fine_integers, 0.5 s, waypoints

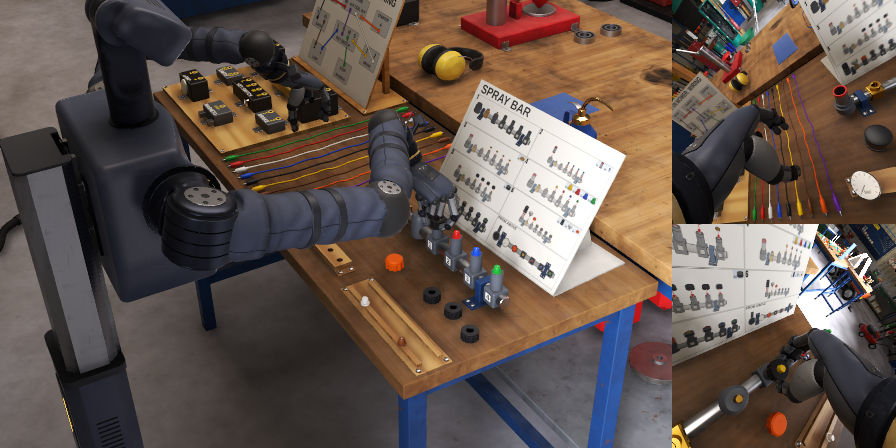R 612 -15 951, 0 0 -100, 52 -86 0, 21, tips 8 28 123, 23 66 125, 6 62 124, -10 43 56, -22 41 51. L 495 326 1063, 0 0 -100, -98 -18 0, 60, tips 15 -9 124, 24 -84 125, 6 -85 126, -10 -40 66, -21 -39 60. Base. Camera -231 -1348 1985, 35 76 -55, 89 -45 -5
61193,-1523,95132,30251,8451,29,2148,825,2801,12322,2333,6649,12462,616,6249,12408,-991,4268,5601,-2167,4145,5107,49465,32598,106306,-24131,20063,-48,6035,1466,-896,12441,2394,-8398,12538,589,-8465,12550,-1027,-4021,6618,-2123,-3947,5979,0,0,0

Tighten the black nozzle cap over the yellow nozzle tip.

61556,-1259,95145,30118,8865,-40,701,1271,3193,12270,2292,6499,12421,603,6124,12351,-1003,4293,5577,-2119,4094,5167,49621,32719,106190,-24149,20076,-42,6012,1473,-904,12443,2391,-8416,12538,586,-8470,12546,-1032,-4022,6607,-2174,-3930,5924,-6,-2,5
